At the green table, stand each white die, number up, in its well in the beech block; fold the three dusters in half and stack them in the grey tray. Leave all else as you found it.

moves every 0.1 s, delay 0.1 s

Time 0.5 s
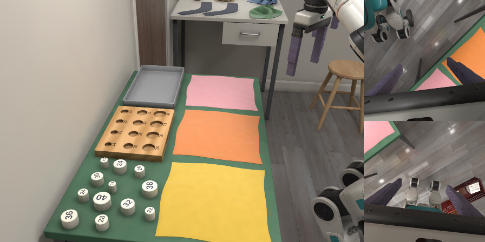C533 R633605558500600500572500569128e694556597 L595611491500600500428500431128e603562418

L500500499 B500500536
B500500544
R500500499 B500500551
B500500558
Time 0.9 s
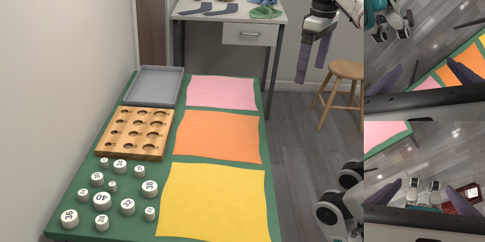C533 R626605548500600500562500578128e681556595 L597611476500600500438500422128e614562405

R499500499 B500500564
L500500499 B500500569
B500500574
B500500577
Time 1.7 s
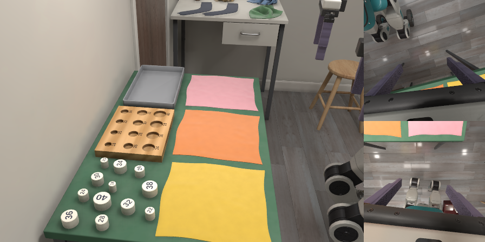C533 R612605508500600500521500598128e641556575 L618611430500600500479500402128e665562375

B500500577
B500500574
B500500570
B500500566
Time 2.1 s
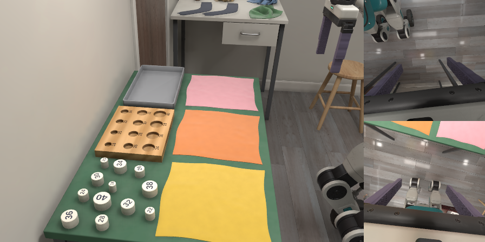C533 R612605486500600500498500600128e625556558 L636611412500600500501500400128e694562369

B500500560
B500500553
B500500545
R500500501 B500500538
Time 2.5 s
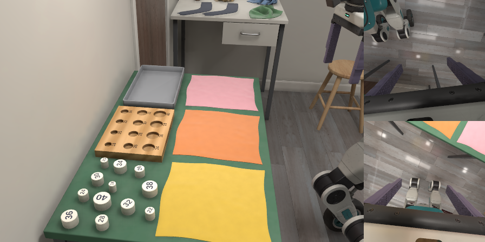C533 R616605471500600500482500598128e616556544 L651611402500600500518500402128e716562369

L499500501 B500500530
B500500521
B500500512
R499500501 B502500504
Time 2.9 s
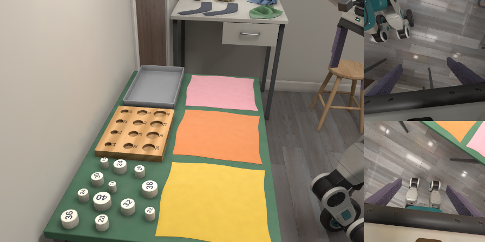C533 R618605465500600500475500597128e613556538 L658611399500600500525500403128e725562370

B508500500
B519500499
B530500500
B541500500
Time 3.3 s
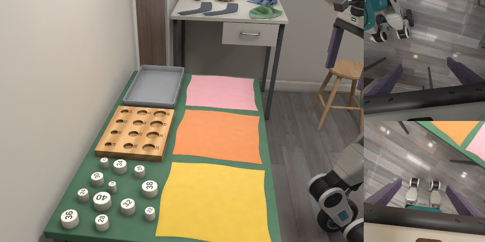C533 R610605464500600500475500597128e606556536 L651610397500600500525500403128e717562368

B549500500
B556500500
B561500500
B564500500
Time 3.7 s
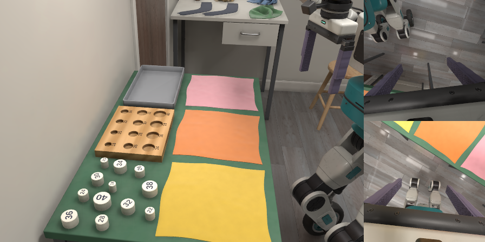C533 R587605458500600500475500597128e583556530 L627611391500600500525500403128e694562363

B565500500
B564500500
B562500500
R501500500 B557500500
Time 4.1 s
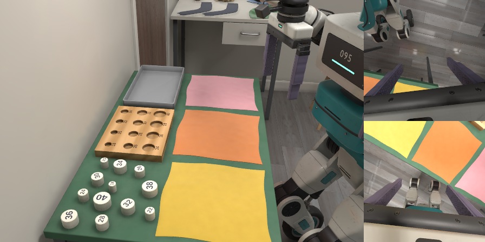C533 R559605451500600500475500597128e555556523 L599611384500600500525500403128e666562355

B551500500
B543500500
B533500500
B523500500
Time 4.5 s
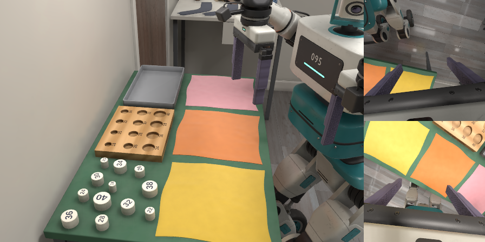C533 R540605446500600500475500597128e536556518 L580611379500600500525500403128e647562351

B512500500
B503500497
B499500487
B499500473
